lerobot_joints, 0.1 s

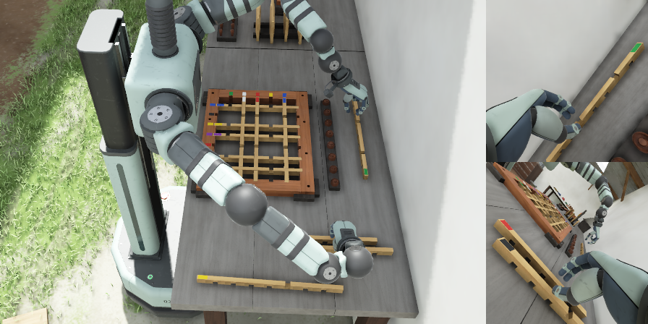R joints 95 49 30 46 -47 -81 -81, 515 -353 54, -1 27 -96, 0 96 27, 17, tips 13 24 104, 20 54 105, 5 55 106, -8 34 55. L joints 115 21 52 90 45 11 -25, 605 114 84, 1 0 -100, -100 8 -1, 17, tips 12 -25 104, 20 -54 105, 6 -54 105, -8 -34 56. Torso joints 636. Base. Camera 292 -1045 1160, -2 65 -76, 100 4 1
{"right_j1.pos": 95.4, "right_j2.pos": 48.7, "right_j3.pos": 29.8, "right_j4.pos": 46.4, "right_j5.pos": -46.8, "right_j6.pos": -80.7, "right_j7.pos": -81.0, "right_grip.pos": 22, "right_thumb_x.pos": 12.8, "right_thumb_y.pos": 24.2, "right_thumb_z.pos": 104.4, "right_index_x.pos": 20.1, "right_index_y.pos": 53.9, "right_index_z.pos": 105.4, "right_middle_x.pos": 5.0, "right_middle_y.pos": 54.5, "right_middle_z.pos": 105.5, "right_ring_x.pos": -8.3, "right_ring_y.pos": 33.9, "right_ring_z.pos": 55.4, "left_j1.pos": 114.7, "left_j2.pos": 21.1, "left_j3.pos": 52.4, "left_j4.pos": 90.5, "left_j5.pos": 45.2, "left_j6.pos": 11.2, "left_j7.pos": -25.4, "left_grip.pos": 21, "left_thumb_x.pos": 12.1, "left_thumb_y.pos": -24.9, "left_thumb_z.pos": 104.2, "left_index_x.pos": 20.0, "left_index_y.pos": -54.3, "left_index_z.pos": 105.0, "left_middle_x.pos": 5.7, "left_middle_y.pos": -54.3, "left_middle_z.pos": 105.0, "left_ring_x.pos": -8.4, "left_ring_y.pos": -33.9, "left_ring_z.pos": 55.6, "t1.pos": 636.3, "forward.pos": 0.0, "left.pos": 0.0, "turn_left.pos": 0.0}

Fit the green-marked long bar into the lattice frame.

{"right_j1.pos": 95.9, "right_j2.pos": 48.7, "right_j3.pos": 29.4, "right_j4.pos": 46.7, "right_j5.pos": -47.0, "right_j6.pos": -80.5, "right_j7.pos": -80.7, "right_grip.pos": 21, "right_thumb_x.pos": 12.1, "right_thumb_y.pos": 24.9, "right_thumb_z.pos": 104.4, "right_index_x.pos": 20.1, "right_index_y.pos": 53.9, "right_index_z.pos": 105.4, "right_middle_x.pos": 5.0, "right_middle_y.pos": 54.5, "right_middle_z.pos": 105.6, "right_ring_x.pos": -8.2, "right_ring_y.pos": 33.9, "right_ring_z.pos": 55.5, "left_j1.pos": 110.5, "left_j2.pos": 12.2, "left_j3.pos": 53.6, "left_j4.pos": 80.1, "left_j5.pos": 47.2, "left_j6.pos": 9.8, "left_j7.pos": -22.1, "left_grip.pos": 21, "left_thumb_x.pos": 11.8, "left_thumb_y.pos": -25.3, "left_thumb_z.pos": 104.2, "left_index_x.pos": 19.9, "left_index_y.pos": -53.6, "left_index_z.pos": 105.8, "left_middle_x.pos": 5.7, "left_middle_y.pos": -54.4, "left_middle_z.pos": 105.0, "left_ring_x.pos": -8.4, "left_ring_y.pos": -33.9, "left_ring_z.pos": 55.7, "t1.pos": 635.6, "forward.pos": 0.1, "left.pos": 0.0, "turn_left.pos": 0.0}
